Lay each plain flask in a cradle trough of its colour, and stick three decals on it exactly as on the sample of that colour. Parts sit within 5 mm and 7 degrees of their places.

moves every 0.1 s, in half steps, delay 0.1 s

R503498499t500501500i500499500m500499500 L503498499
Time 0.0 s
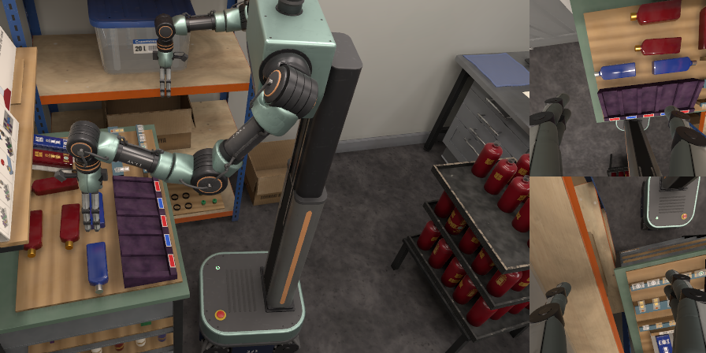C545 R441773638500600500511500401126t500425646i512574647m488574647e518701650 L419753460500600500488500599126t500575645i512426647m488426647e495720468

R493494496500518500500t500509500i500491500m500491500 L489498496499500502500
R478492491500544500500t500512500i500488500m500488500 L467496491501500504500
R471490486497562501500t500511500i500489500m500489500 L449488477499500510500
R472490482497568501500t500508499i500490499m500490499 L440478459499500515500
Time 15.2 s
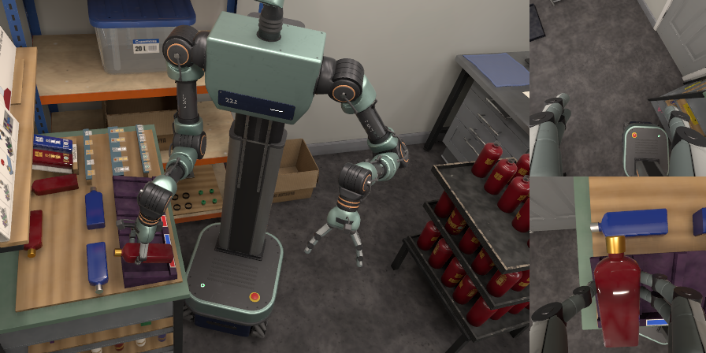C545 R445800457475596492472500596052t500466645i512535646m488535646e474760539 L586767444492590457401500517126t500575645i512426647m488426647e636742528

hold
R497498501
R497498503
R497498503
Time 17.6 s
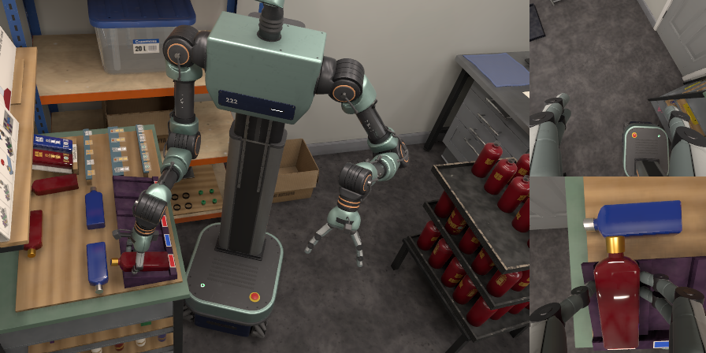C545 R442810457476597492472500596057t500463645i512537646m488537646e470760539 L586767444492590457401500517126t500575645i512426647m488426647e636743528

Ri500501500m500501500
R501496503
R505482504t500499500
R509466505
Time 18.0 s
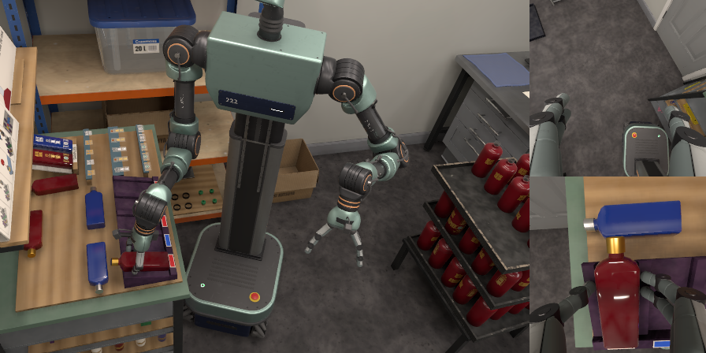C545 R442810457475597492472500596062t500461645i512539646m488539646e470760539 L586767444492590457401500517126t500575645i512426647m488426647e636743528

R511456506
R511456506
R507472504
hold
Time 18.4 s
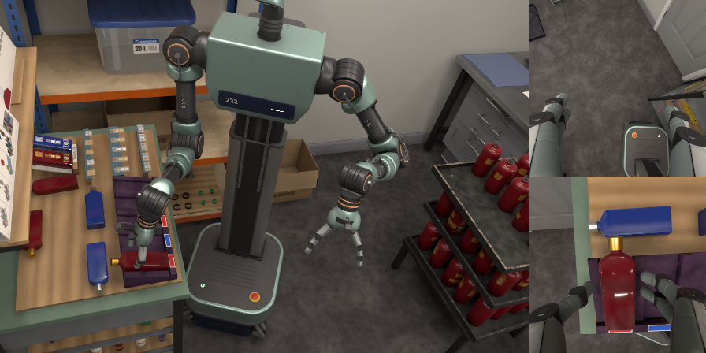C545 R444802457475597492472500596062t500460645i512539646m488539646e473760539 L586767444492590457401500517126t500575645i512426647m488426647e636743528

hold
hold
R480482504501480496500t500494500i500506500m500506500
R458468505502460494500
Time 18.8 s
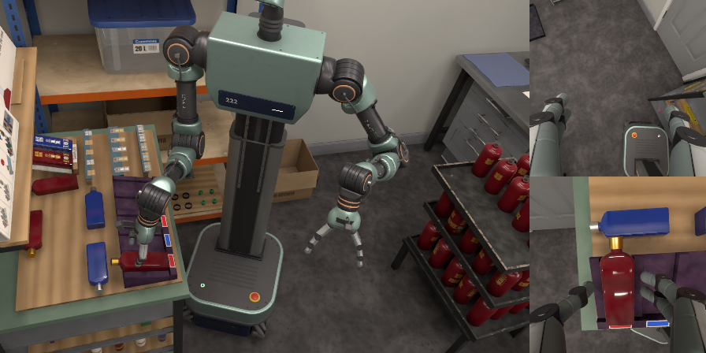C545 R444801457476597492470500595063t500460645i512539646m488539646e473760539 L586767444492590457401500517126t500575645i512426647m488426647e636743528

R445468507504446493500
R441476508507438492500
R441482508508434490500
R441488506508432490500
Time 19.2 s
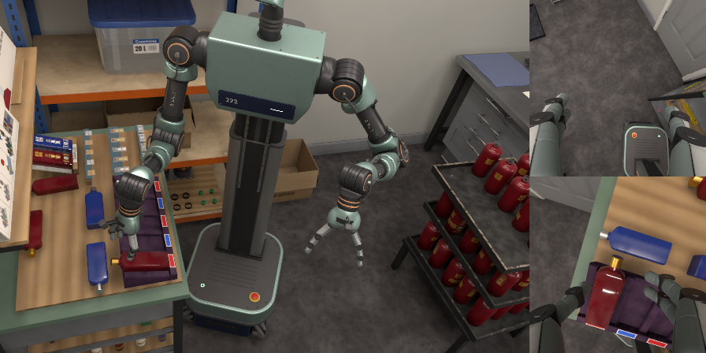C545 R433795458485598488434499575073t500454645i512545646m488545646e456760540 L586767444492590457401500517126t500575645i512426647m488426647e636743528

R446496505509434492500
R448500506508434494500
R449510506510434495500
R450518505510434495500
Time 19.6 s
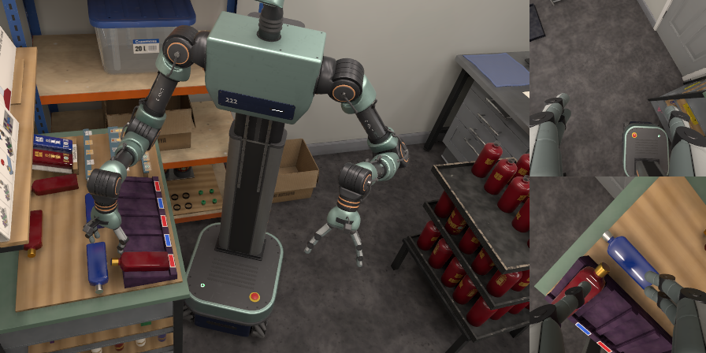C545 R422795459496599490407500536074t500454645i512545646m488545646e437755542 L586767444492590457401500517126t500575645i512426647m488426647e636743528

R455530502511434497500
R461542502511434499500
R476552503508440501500
R486552504506452502500
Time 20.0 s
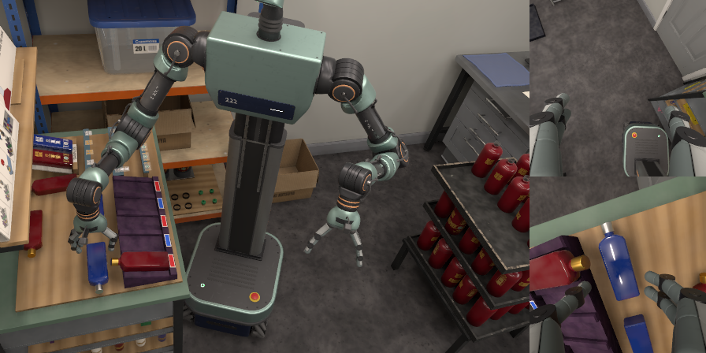C545 R413802459501600498401501489074t500454645i512545646m488545646e430751538 L586767444492590457401500517126t500575645i512426647m488426647e636743528

R494532504504472501500
R499510502
hold
R501498503
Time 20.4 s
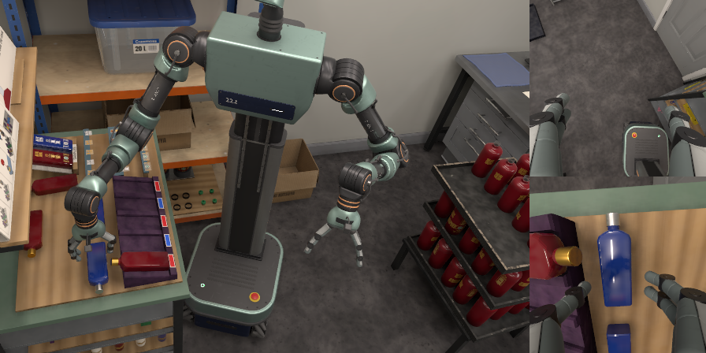C545 R412808459501600500404501472074t500454645i512545646m488545646e432752536 L586767444492590457401500517126t500575645i512426647m488426647e636743528

R501502503
R503518503499500502500
R505534504
R503544503
R501542503
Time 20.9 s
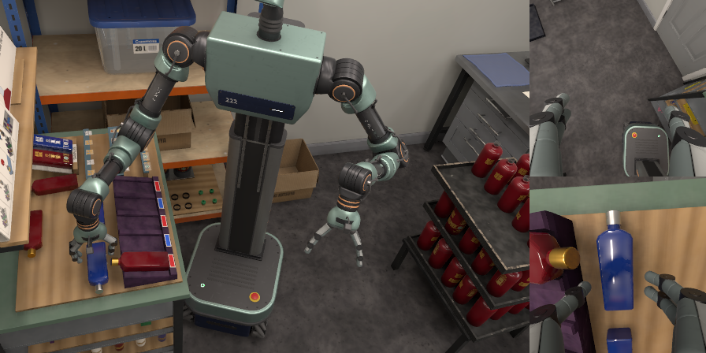C545 R412812460500600500404500472074t500454645i512545646m488545646e433752536 L586767444492590457401500517126t500575645i512426647m488426647e636743528

R501536503
R499528502
R499516502
hold
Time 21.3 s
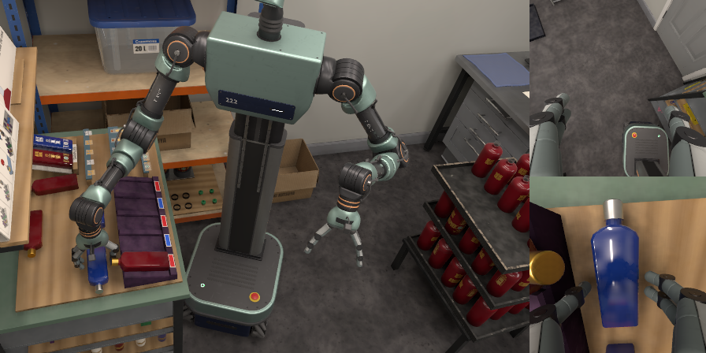C545 R412821460500600500404500472074t500454645i512545646m488545646e435753536 L586767444492590457401500517126t500575645i512426647m488426647e636743528

hold
hold
hold
R501498503
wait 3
Rt500509500i500491500m500491500
Rt500513500i500488500m500488500
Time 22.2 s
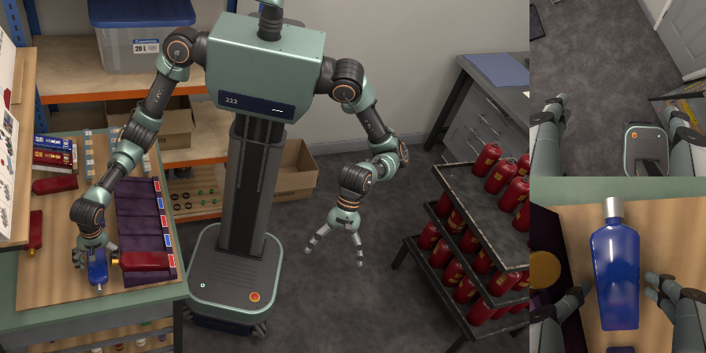C545 R412821460500600500404500472074t500454645i512545646m488545646e436753536 L586767444492590457401500517126t500575645i512426647m488426647e636743528

Rt500512500i500488500m500488500
Rt500504500i500497500m500497500
Rt500513497i500490498m500490498
Rt500526493i500481496m500481496
Rt500532489i500475494m500475494
hold
R502488501t500532488i500474493m500474493
